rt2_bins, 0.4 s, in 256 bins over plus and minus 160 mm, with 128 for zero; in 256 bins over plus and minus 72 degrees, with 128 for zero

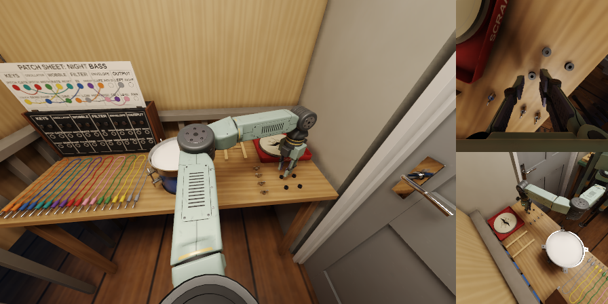R 625 -394 53, 0 0 -100, -94 -33 0, 28. Head -16 39. Camera 238 -24 532, 75 -21 -63, -28 -96 0

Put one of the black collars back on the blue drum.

0 127 129 105 128 128 128 224 128 128
